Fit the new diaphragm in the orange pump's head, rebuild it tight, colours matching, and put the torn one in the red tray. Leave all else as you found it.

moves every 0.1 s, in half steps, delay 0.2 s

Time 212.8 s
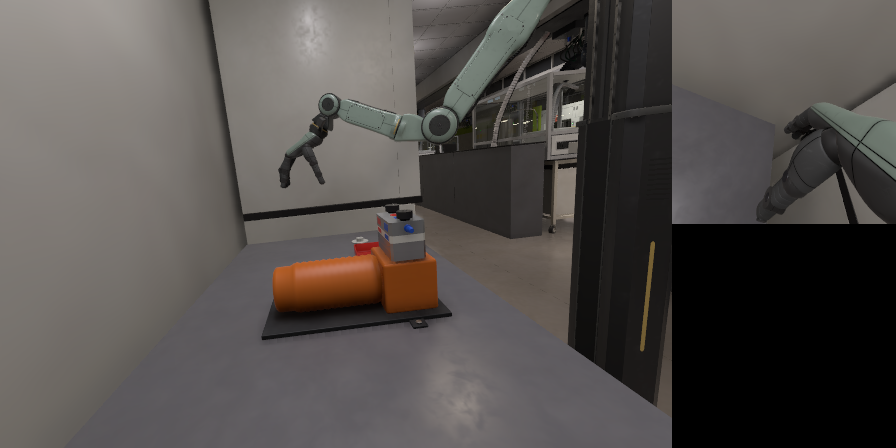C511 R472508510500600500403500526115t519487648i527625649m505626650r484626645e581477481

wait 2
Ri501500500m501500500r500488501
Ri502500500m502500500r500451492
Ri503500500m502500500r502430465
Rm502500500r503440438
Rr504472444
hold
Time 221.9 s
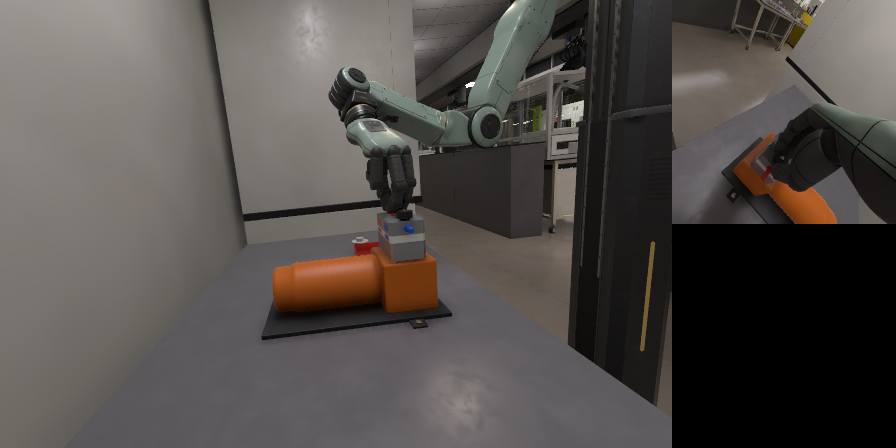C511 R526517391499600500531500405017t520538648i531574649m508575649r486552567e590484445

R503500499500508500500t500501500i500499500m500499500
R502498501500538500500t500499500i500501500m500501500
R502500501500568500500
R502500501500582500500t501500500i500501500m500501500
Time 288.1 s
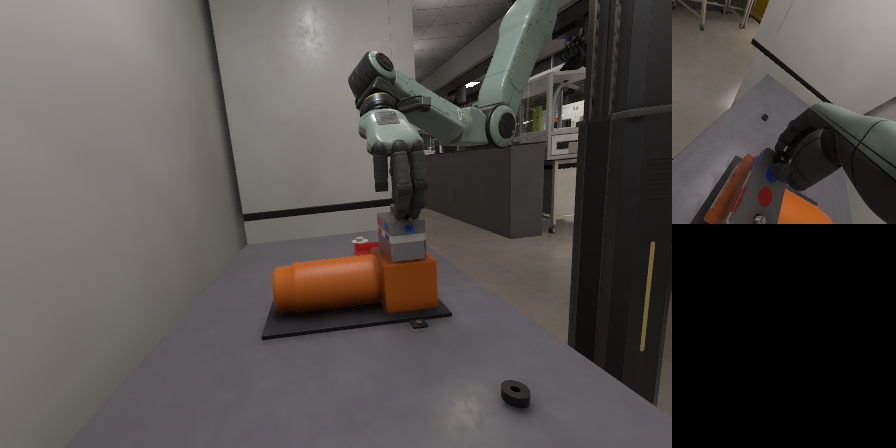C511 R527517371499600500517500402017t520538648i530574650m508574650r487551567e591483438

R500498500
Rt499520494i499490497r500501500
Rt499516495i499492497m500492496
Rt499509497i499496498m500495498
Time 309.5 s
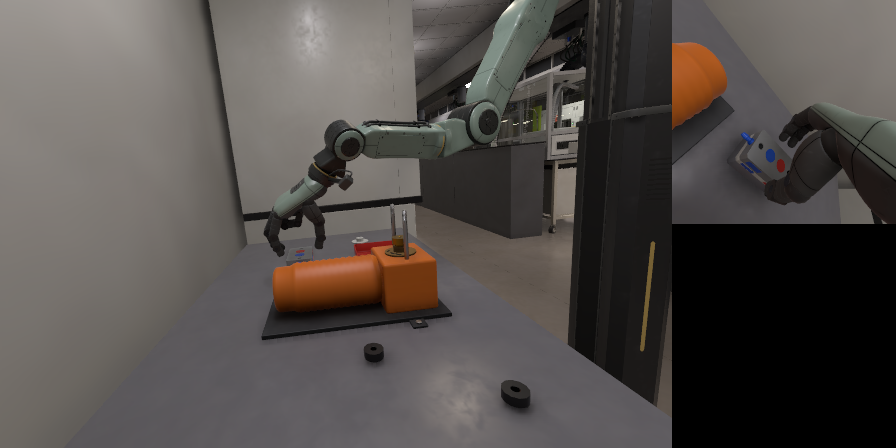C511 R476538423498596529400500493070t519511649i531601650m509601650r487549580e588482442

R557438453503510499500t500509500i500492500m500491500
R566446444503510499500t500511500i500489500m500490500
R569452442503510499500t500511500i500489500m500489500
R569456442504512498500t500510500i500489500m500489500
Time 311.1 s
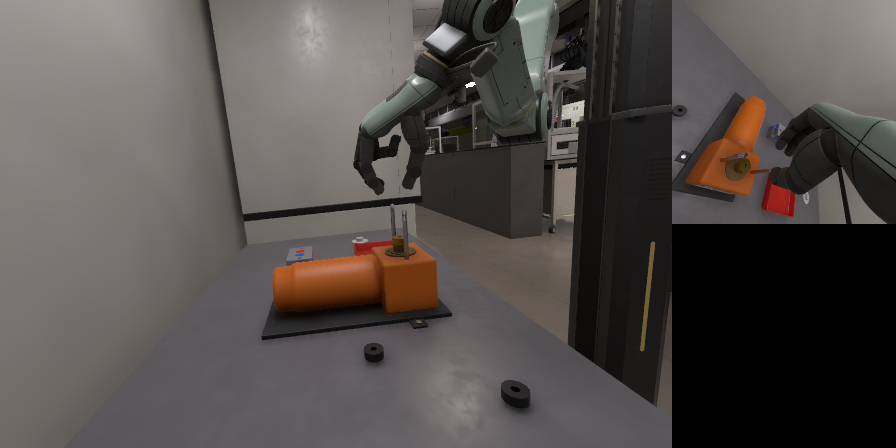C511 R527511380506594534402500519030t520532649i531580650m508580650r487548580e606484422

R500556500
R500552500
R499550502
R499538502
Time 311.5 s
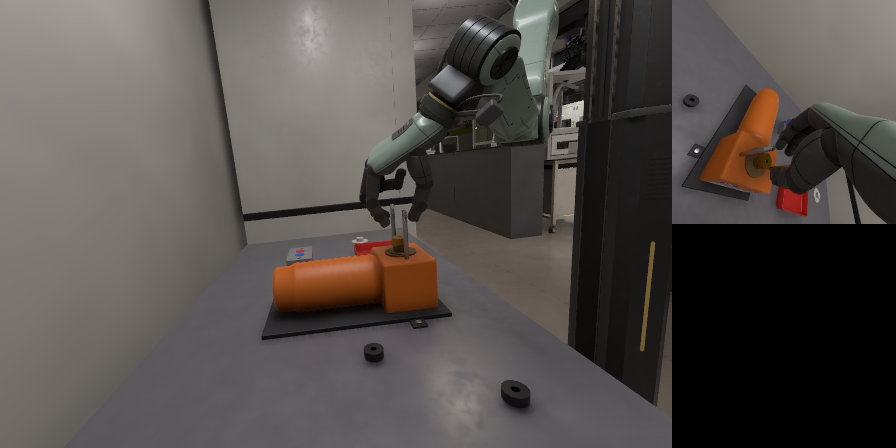C511 R527524380507594534402500519030t520532649i531580650m508581650r487548580e608485424

R500524500
R500510500
hold
R502500501
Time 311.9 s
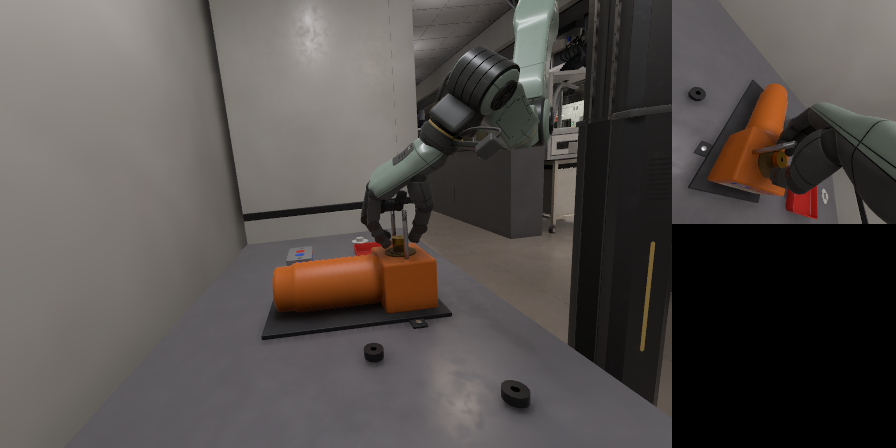C511 R527531380507594534402500519030t520532649i531580650m508581650r487548580e608486424

Rt500502500i500497500m500497500
R500500500t500505500i500494500m500494500
Ri500494500
Rt500504500m500496500
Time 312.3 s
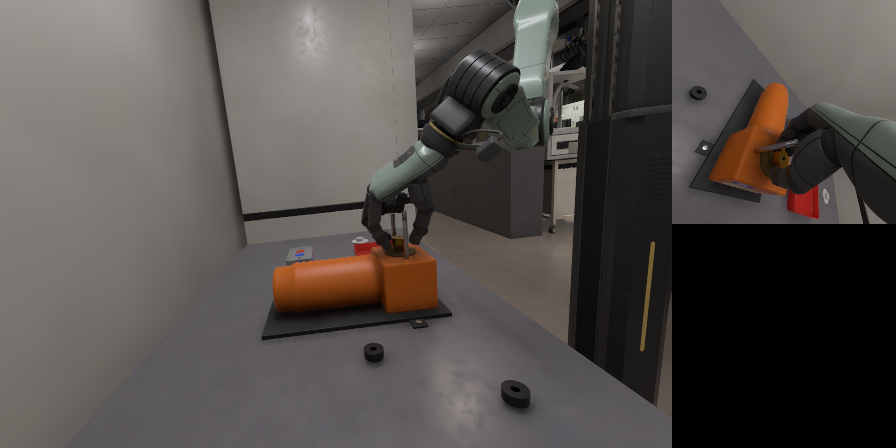C511 R527531380507594534402500519027t520533649i531579650m508579650r487548580e608486425

Rt500504499i499497499m500497499r500500499
Rt501514496i499493497m499493497r500500497
Rt502522493i498489496m499490495r500500496
Rt502520494
Rt502522493i498488497m500490496r500500496
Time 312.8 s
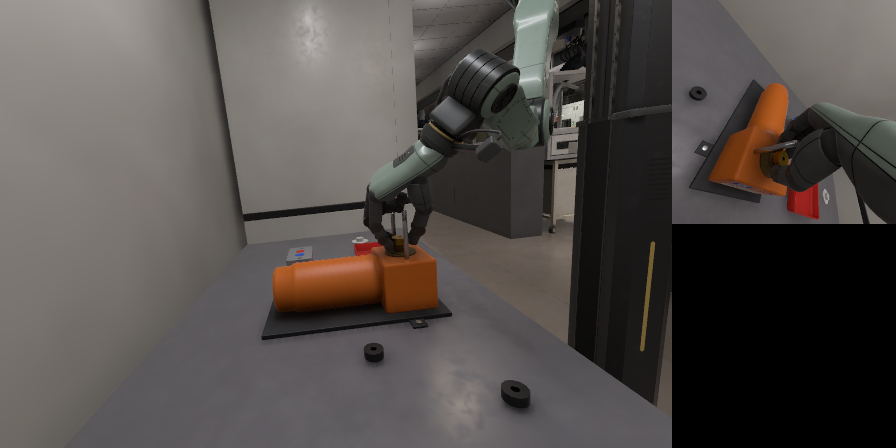C511 R527531380507594534402500519020t520536648i531575650m508575650r487548578e608486425

Rm500489496
Rr500500497
Rt502521493m499490496r500501497
Rt502519494i499489496m499491496r500501497
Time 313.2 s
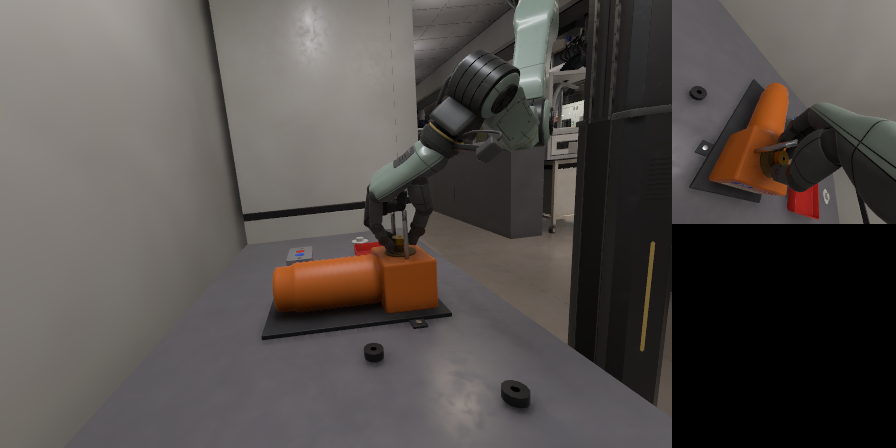C511 R527531380507594534402500519019t519536648i531575650m508574650r487548574e608486425

R500498500500498500500t502517495i499491497m499492497r500501497
R500498500500492500500t502516495m500493497r500501497
R503498499500474500500
R504498500500446500500r500501498
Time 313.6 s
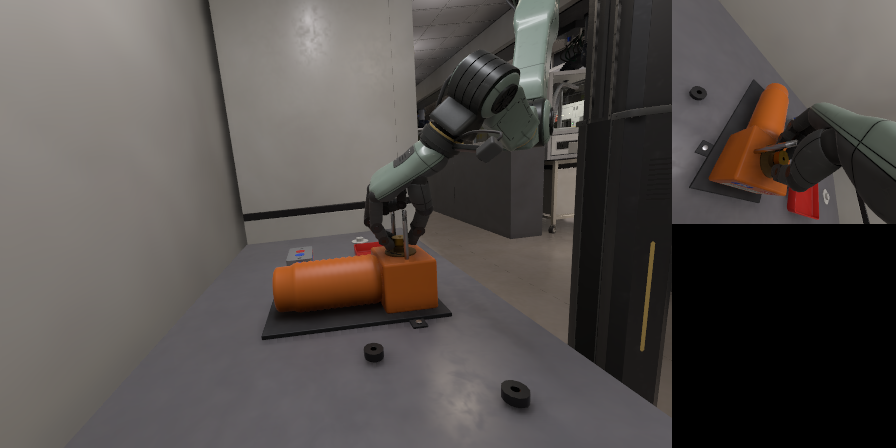C511 R527531380506594534402500518019t520536648i531575650m508574650r487550570e609486425

R506498501500430500500r500502499
R506498501498424499500
R506498501498426499500
R505498503499432502500
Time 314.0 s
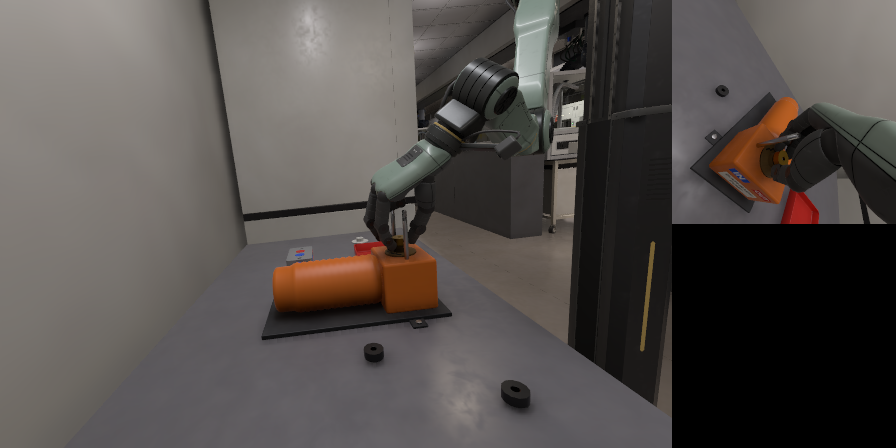C511 R527531381492594534403501476019t520536648i531575650m508574650r487552568e617492437

R505498503499444502500
R503498502500468500500
Rt501517495i498490497m500492497
R502498501500498500500
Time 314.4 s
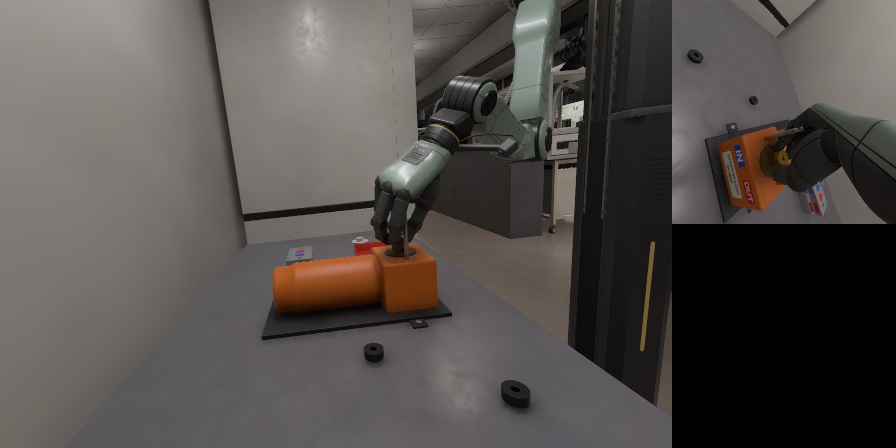C511 R527531381477594527424500435019t520536648i531575650m508574650r487552568e622495446

hold
hold
Rt500512497i499493498m499495498
R503498499500506500500t500503500i500498500m500499500
R501498498500530500500t500499500i500501500m500501500
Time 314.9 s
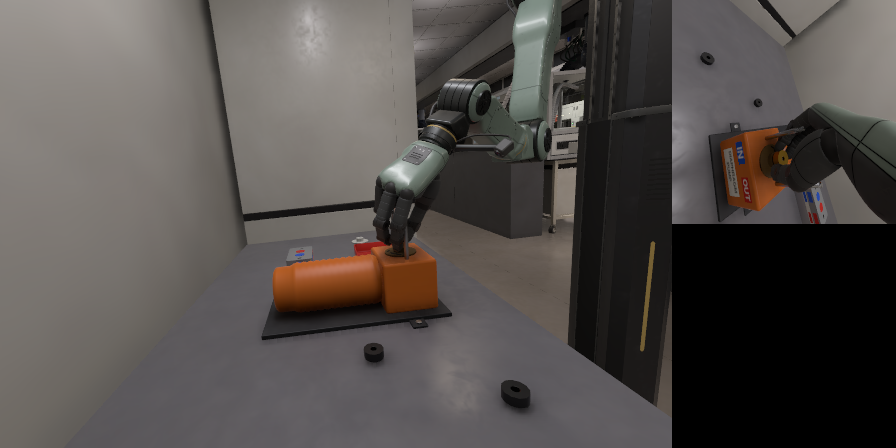C511 R527531381477594526425501434019t520536648i531575650m509574650r487552568e622495446

R499500497500554500500
R497500498500566500500t501499499i500501499m500500499
R495500497500572500500i500501500m500500499
R494500499502576501500t500499500i500502500m500501500
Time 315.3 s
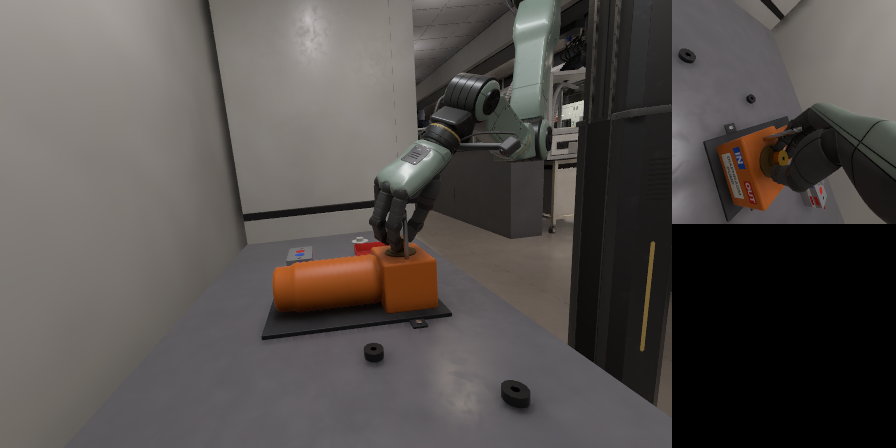C511 R527531381486594531410501457023t520535648i531577650m508577651r487552568e618493439

R494498499502580501500t500499500i500501500m500501500
R494498499500582500500
R493498500501582498500
R494498501503564499500t499502501i499497500m500496500r500496512
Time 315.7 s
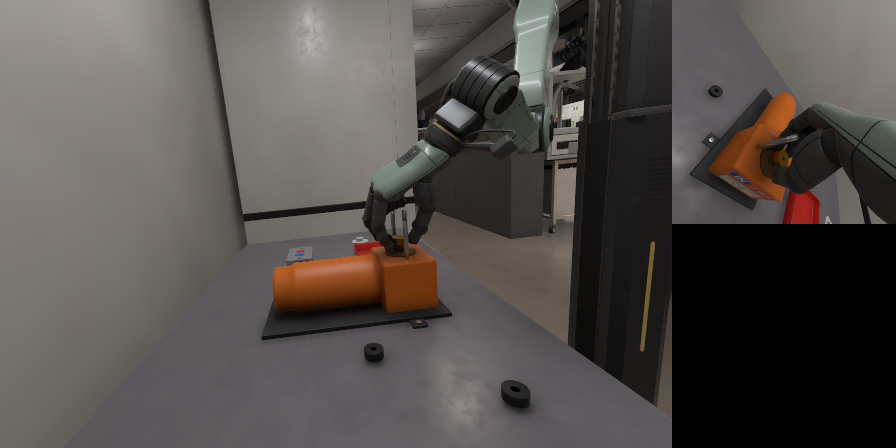C511 R527531380505594533401500515025t520533648i531579650m508577650r487552568e608485424

R497498501503530499500t499503501i499495500
R502500501500492500500t499504501
R506500501498452499500t500504499i500499500m500497499
R509500501500426500500t501513496i500496498m499494497r500501498
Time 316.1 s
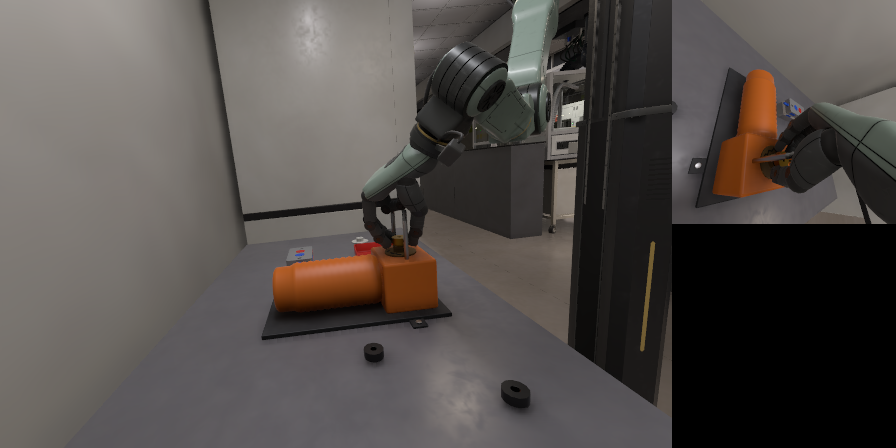C511 R526531380517594530413500548023t519534649i530575650m509576651r487548578e602480418

R509500501500418500500t502519494i499492497m499490496r500500496
R506500501500418500500t500516495m499491496
R505500503500420500500t500518494i498490497m500490495r500500497
R505500503500422500500t500519494m500490495r500500497
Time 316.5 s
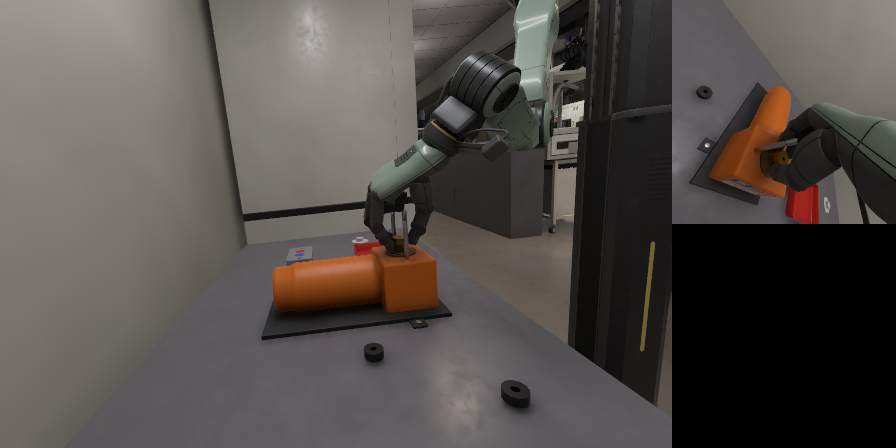C511 R527531380500594535400501497019t521537648i531576650m508575650r487549577e614490432

R504500505499428502500r500500497
R504498505497434501500t500517494i499491497m499491496r500500497
R502498504498456499500t500507498i500496499m500496499r500501500
R499500502500486500500t500499500i500501500m500499500r500500502
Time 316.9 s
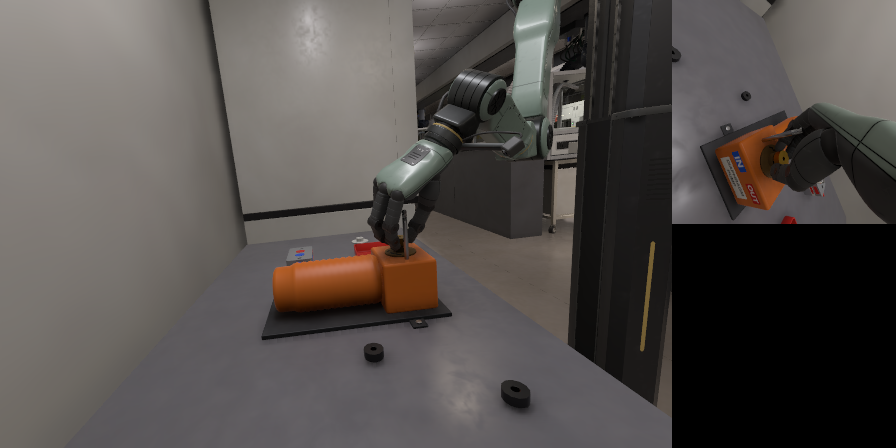C511 R527531381481594529417501444019t521537648i531576650m508575650r487548573e621495444

R498500499500520500500m500501500
R498500499500548500500t499499500
R497500498500564500500i500501500m500501500
R495500497500572500500
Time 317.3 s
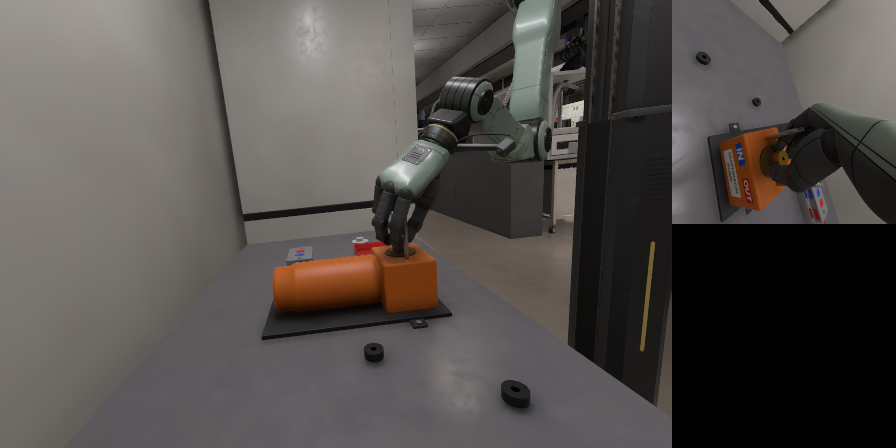C511 R527531381481594529417501444023t521535648i531577650m508576650r487548574e620494442

R495500497500576500500
R494498499502578501500i499500500
R494498499502580501500
R492498497500582500500
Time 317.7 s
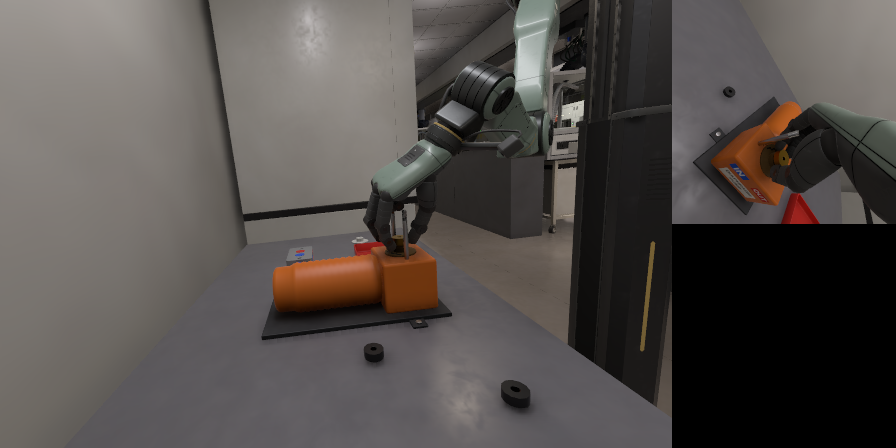C511 R527531381499594534400501496024t521534648i531578650m508577650r487548574e612488429

R493498500500572500500t499499500m500497499r500500505
R497498501501538498500t499506499i500497499m500496498
R500498500501498498500t500516496i500492498m500492497r500501501
R504498500500458500500t502525492i499489496m499489495r500500496
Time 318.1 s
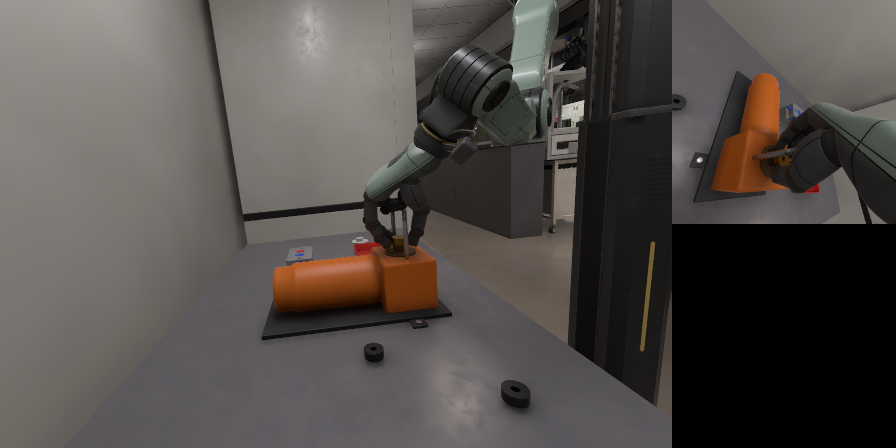C511 R526531380517594530413500549024t520534648i530578650m508576650r487548577e601479417

R507498500500430500500i499491497r500500496
R506498501500420500500t501521494r500500497
R505498503500418500500t501521493i499490497m500488495r500500497
R505498503499418502500r500500497
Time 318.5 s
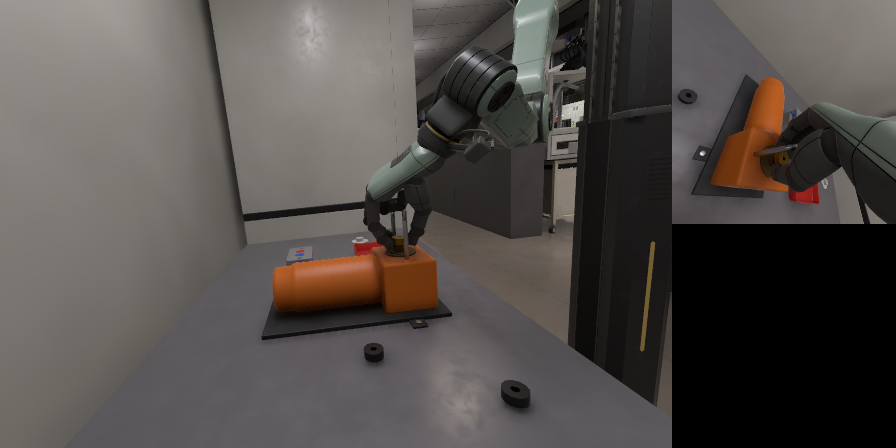C511 R527531380506594534401501516019t521538648i531576649m507575649r487549575e610488427

R505498503497422501500t500521493r500501497
R504498505497428501500r500501497
R502500504499432502500t500520493m500489495r500501497
R501498503500452500500t500510497i499496499m500495498r500500499
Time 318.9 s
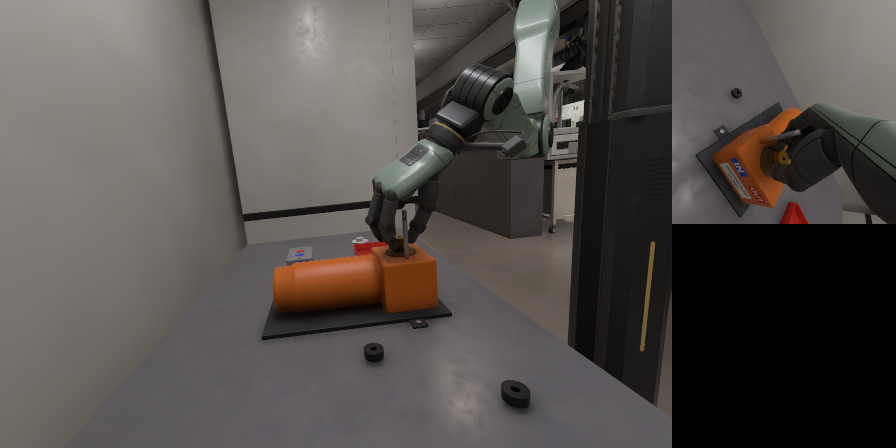C511 R527531381486594532410501457019t521538648i531576649m508575649r487549571e620494442

Rt500501500i500501500m499500500r500499502
R498500499498514499500t500499500m500501500
R497500498499544502500i500501500m500501500
R497500498500562500500
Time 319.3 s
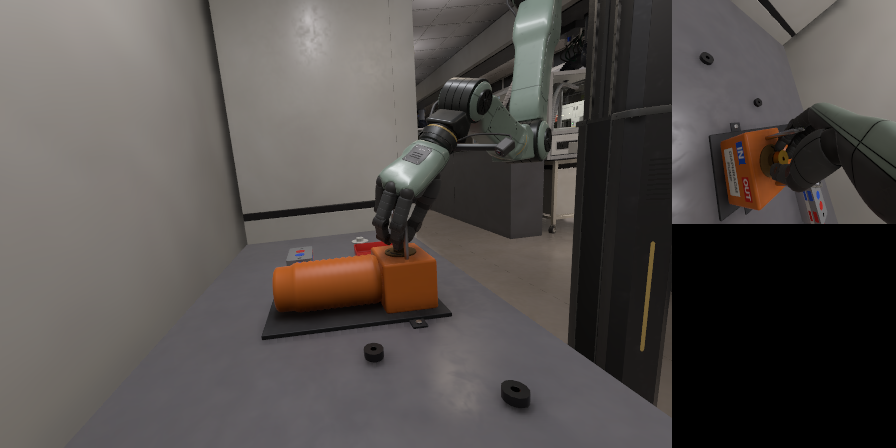C511 R527531381478594527424501436021t522536648i531577649m507576650r487549571e621495445

R495500497500570500500
R495500497500576500500
R495500497500578500500
R492498497503580499500
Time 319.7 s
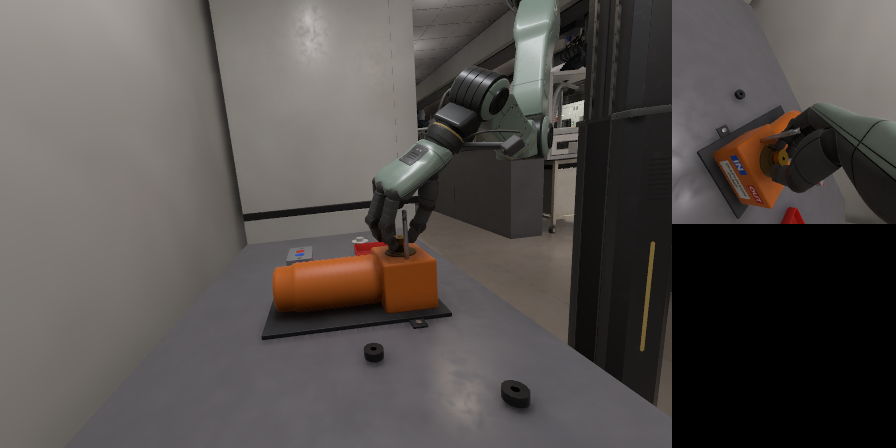C511 R527531381493594533402500478023t521535648i531578649m508577650r487549572e615491434

R494498499503582499500
R493498500500576500500t499500500i499500501m500499500r500500508
R494498501500544500500t499499500i499497501m501500500
R499498502501508498500
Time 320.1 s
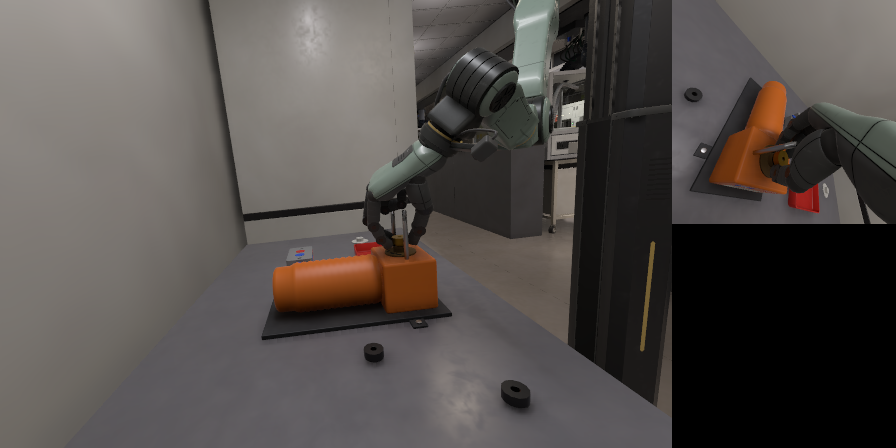C511 R527531380513594531408500538023t521535648i531578649m508577650r487549572e603481419

R504500500501466498500t500505499i500499499m500498499
R507500500500434500500t501515497i499496498m499493498r500500498
R509500501500420500500t501522494i499492497m499490496r500500496
R508500503500418500500t501524492i499489496m499489495
